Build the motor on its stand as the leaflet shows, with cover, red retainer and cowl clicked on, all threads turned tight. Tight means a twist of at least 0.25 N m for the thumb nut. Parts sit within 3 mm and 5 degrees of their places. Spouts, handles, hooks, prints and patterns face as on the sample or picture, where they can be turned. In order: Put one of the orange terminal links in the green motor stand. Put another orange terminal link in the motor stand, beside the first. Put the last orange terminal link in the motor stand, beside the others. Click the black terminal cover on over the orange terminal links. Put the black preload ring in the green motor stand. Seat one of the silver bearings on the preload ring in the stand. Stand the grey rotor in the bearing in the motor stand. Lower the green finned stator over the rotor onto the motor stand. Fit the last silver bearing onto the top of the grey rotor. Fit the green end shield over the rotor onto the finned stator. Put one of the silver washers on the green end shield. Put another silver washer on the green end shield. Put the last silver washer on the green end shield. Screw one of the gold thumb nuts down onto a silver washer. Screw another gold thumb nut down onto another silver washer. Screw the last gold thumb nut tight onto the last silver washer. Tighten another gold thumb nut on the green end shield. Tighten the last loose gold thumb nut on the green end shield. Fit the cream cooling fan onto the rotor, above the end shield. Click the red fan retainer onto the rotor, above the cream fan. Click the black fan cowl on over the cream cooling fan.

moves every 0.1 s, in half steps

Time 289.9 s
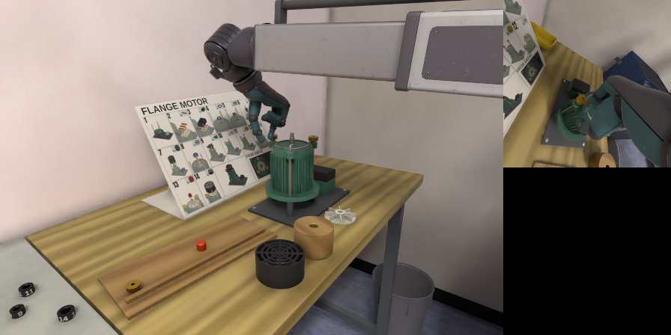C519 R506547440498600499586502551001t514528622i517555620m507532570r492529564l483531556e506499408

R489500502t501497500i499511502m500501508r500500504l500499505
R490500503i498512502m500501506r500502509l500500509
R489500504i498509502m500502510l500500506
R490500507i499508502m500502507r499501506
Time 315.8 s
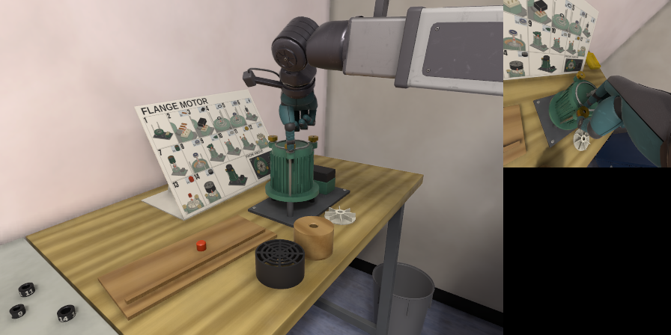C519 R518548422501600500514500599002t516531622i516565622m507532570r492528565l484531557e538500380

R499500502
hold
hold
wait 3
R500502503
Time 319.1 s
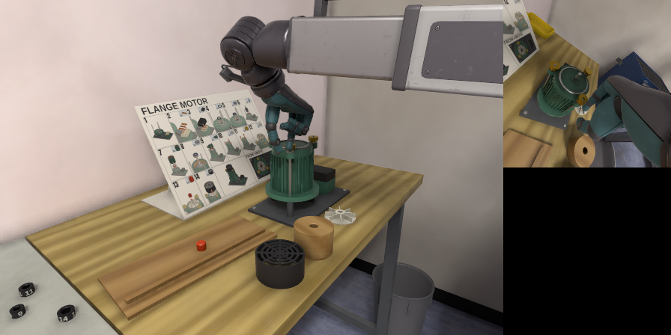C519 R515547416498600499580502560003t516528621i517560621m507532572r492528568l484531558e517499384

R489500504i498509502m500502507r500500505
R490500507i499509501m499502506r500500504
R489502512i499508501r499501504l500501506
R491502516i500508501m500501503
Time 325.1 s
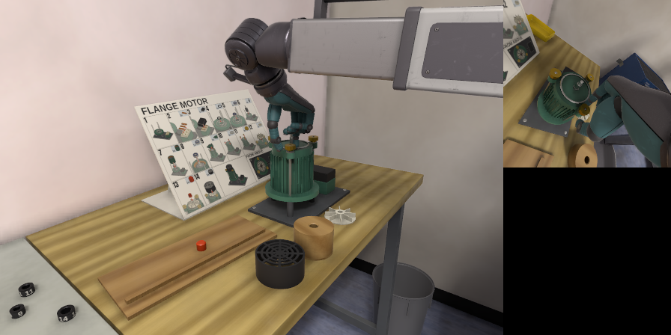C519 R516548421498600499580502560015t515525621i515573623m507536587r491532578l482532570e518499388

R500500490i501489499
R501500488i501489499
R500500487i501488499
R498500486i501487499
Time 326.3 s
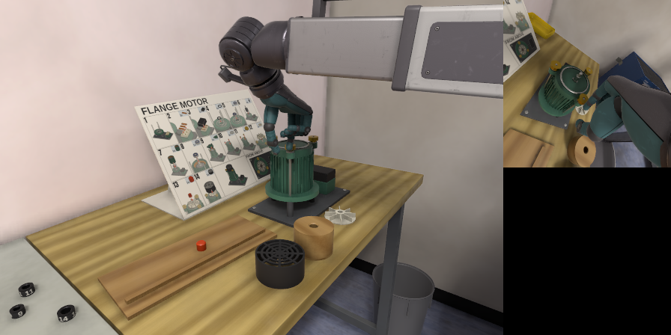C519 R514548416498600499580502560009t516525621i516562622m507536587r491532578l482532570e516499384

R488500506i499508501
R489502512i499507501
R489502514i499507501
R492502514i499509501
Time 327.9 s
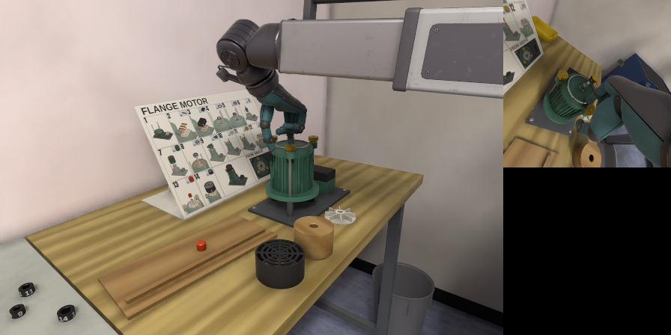C519 R513548423498600499580503560019t515525621i515581623m507536587r491532578l482532570e515499390

R512500497i500491500
R511500496i501491500
R509500494i501491500
R508500493i500492499
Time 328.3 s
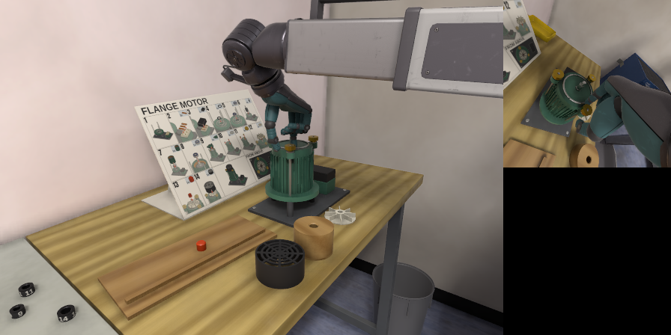C519 R515548422498600499580503560016t515525621i515575623m507536587r491532578l482532570e517499389

R506500489i500491499
R504500488i500491499
R502500487i500490499
R502500487i501489499
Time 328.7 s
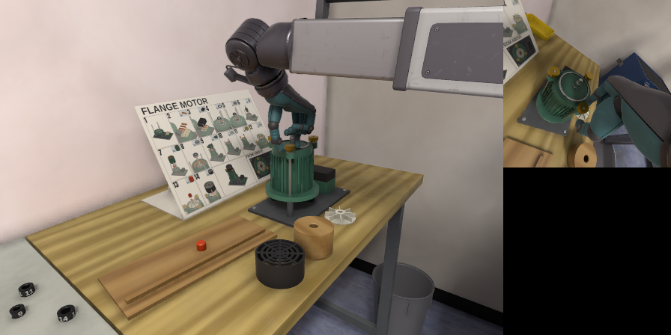C519 R517548420498600499580502560015t515525621i514574623m507536587r491532578l482532570e519499387

R500500487i501489499
R497500488i501489499
R493500490
R492500491i501490499
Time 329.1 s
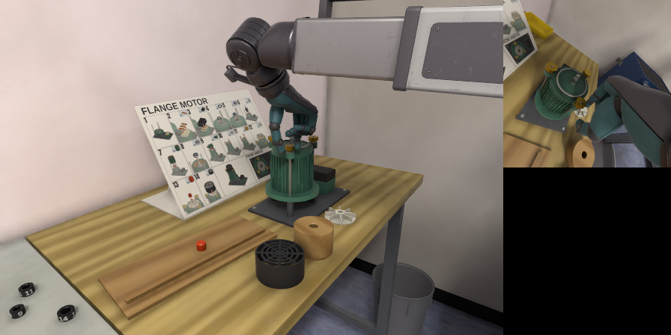C519 R517548417498600499580502560013t515525621i515570623m507536587r491532578l482532570e519499385

R488500493
R485500496
R486502499i501495499
R486502502i500499499
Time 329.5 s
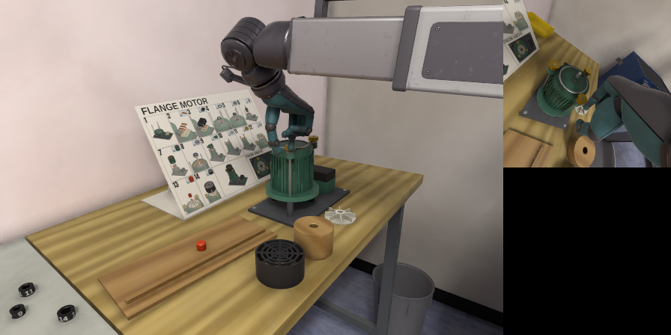C519 R515548416498600499580502560009t515525621i516562622m507536587r491532578l482532570e517499384

R486500505i500505501
R488500506i499507501
R490500510i499507501
R490500513i499507501
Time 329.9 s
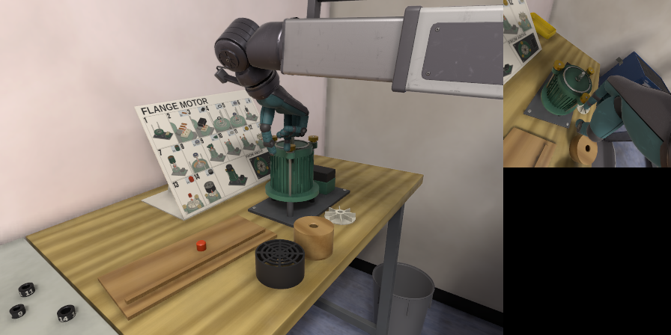C519 R512548416498600499580503560010t516525621i515564622m507536587r491532578l482532570e515499384

R492500514i499508501
R495500514i499509501
R496500515i499510501
R498500516
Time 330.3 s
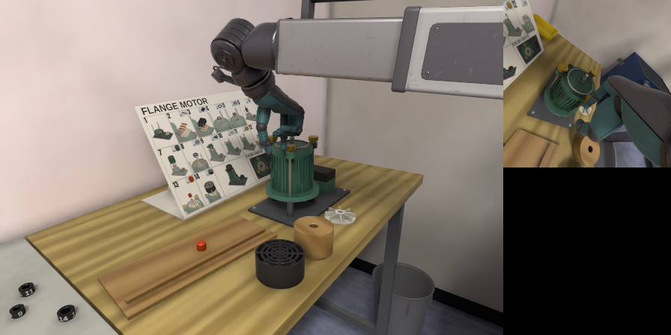C519 R510548418498600499580503560011t516525621i515566623m507536587r491532578l482532570e513499386

R501500518i499511500
R504500518i499512500
R507500518i499514500
R509500514i499515500
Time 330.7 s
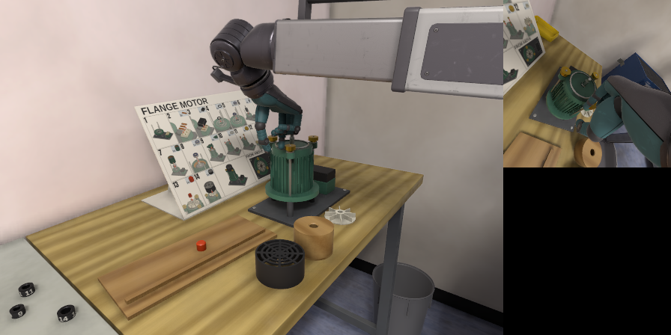C519 R510548421498600499580503560010t516525621i516565622m507536587r491532578l482532570e513499388

R510500513i499516500
R514500508i498514501
R518500506
R516500502i498506500
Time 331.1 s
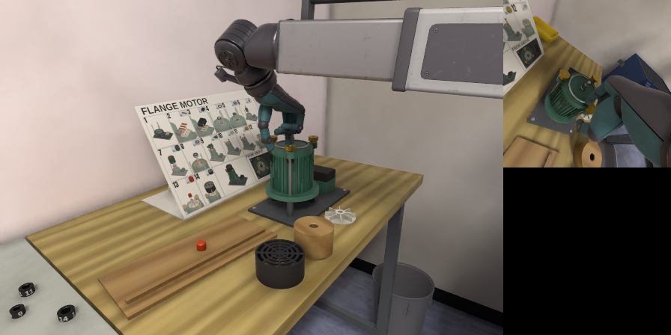C519 R512548423498600499580503560018t515525621i515579623m507536587r491532578l482532570e514499390

R513500500i499499500
R511502498i500491500
R510502497i501490500
R509500494i501491500
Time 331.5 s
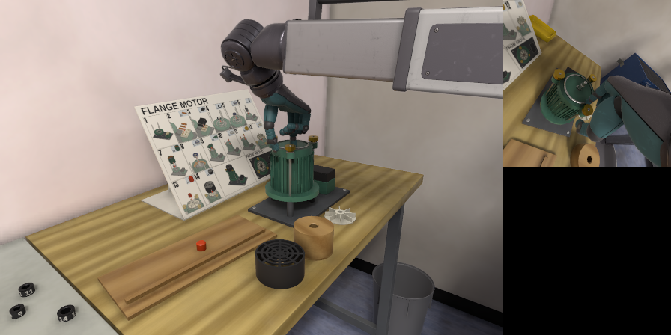C519 R515548422498600499580503560016t515525621i515576623m507536587r491532578l482532570e517499389

R508500493i501492500
R505500494i500492499
Ri500491499
Ri500491499
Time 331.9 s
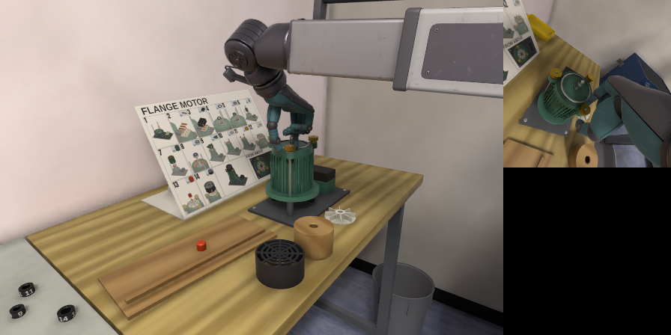C519 R516548421498600499580502560015t515525621i515574623m507536587r491532578l482532570e518499388

Ri500490499
Ri500489499
R499500494i500488499
R501500488
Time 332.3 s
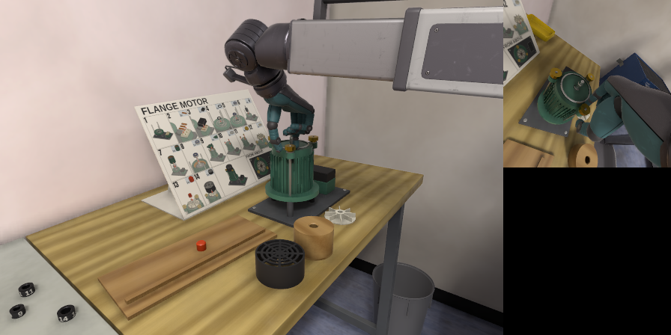C519 R516548421498600499580502560015t515525621i514574623m507536587r491532578l482532570e518499388

R501500486i501487498
R500500487
R497500488i502487498
R495500486i502487498
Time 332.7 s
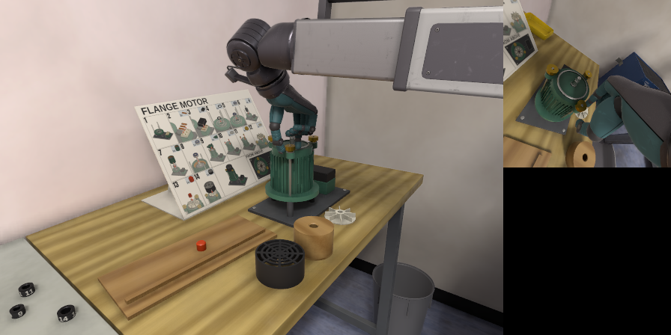C519 R517548418498600499580502560014t515525621i514571623m507536587r491532578l482532570e519499386

R494500488
R492500491i501488498
R486500495i501491499
R485500496i501494499
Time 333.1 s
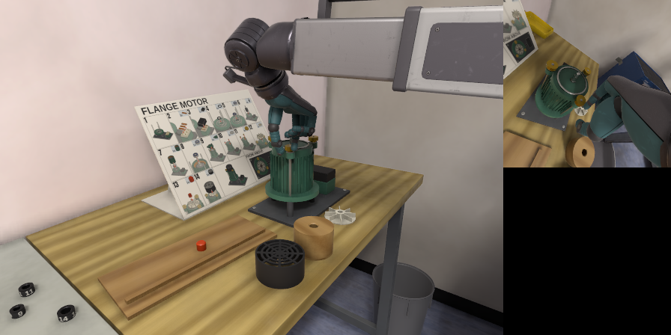C519 R516548416498600499580502560009t515525621i516562622m507536587r491532578l482532570e518499384

R486500499i500498500
R489500502i499506501
R489500504i499509501
R489500504i499508501
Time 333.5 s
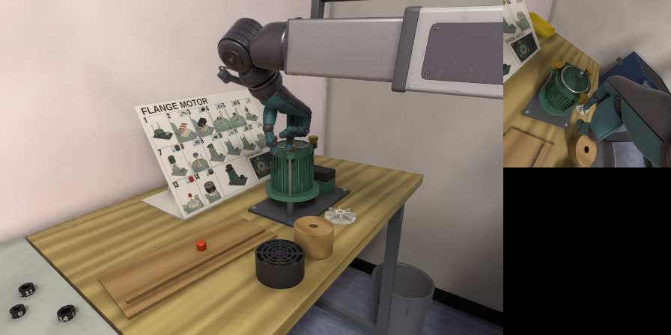C519 R514548416498600499580503560010t516525621i516564622m507536587r491532578l482532570e516499384

R488500509i499507501
R490500513i500507501
R491500516i500507501
R494500515i499508501
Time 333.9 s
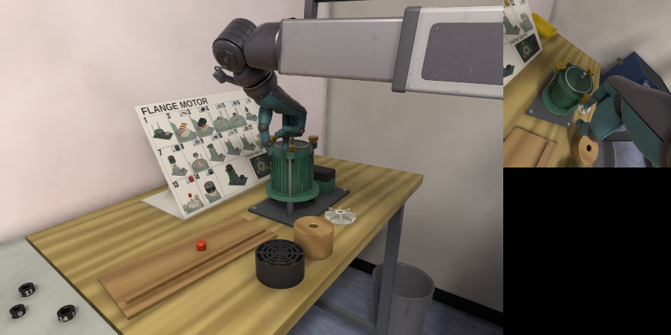C519 R511548417498600499580503560011t516525621i515565623m507536587r491532578l482532570e514499385

R495500516i499509501
R498500516i499510500
R500500517
R502500517i499511500
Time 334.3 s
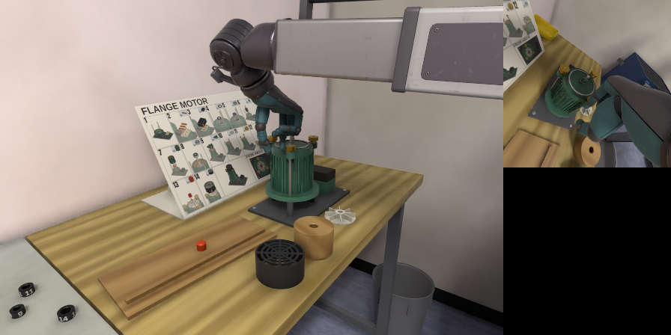C519 R510548419498600499580503560011t516525621i515565623m507536587r491532578l482532570e513499387

R504500518i499513500
Ri499514500
Ri499516501
Ri499516501
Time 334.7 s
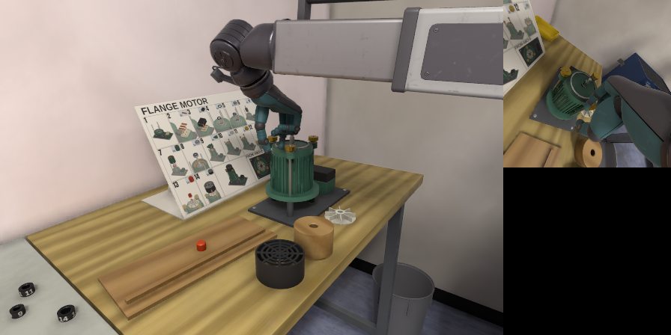C519 R510548421498600499580503560011t516525621i516565622m507536587r491532578l482532570e512499388

Ri499516501
Ri498516500
R508498503i498516500
R508490503i497516500
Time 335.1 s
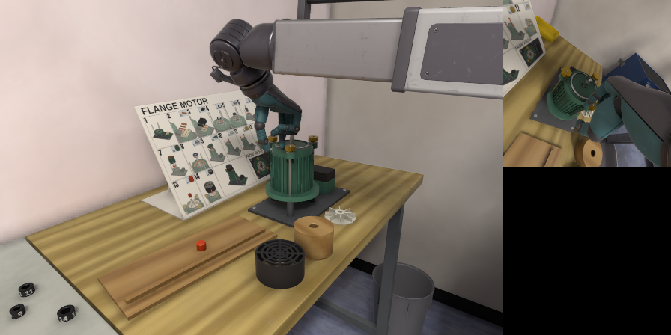C519 R510548421497600499580503560012t515525621i516568623m507536587r491532578l482532570e512499388

R508478503
R507470500
R507468500i496513499
Ri500494500
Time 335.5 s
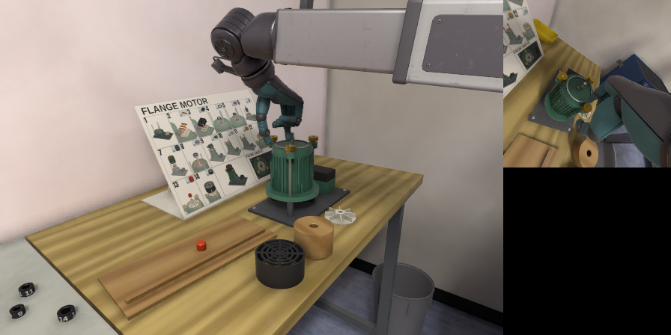C519 R511543421497600499580503560020t515525621i513583623m507536587r491532578l482532570e513495389

R500494503i501488500
Ri502489500
hold
hold
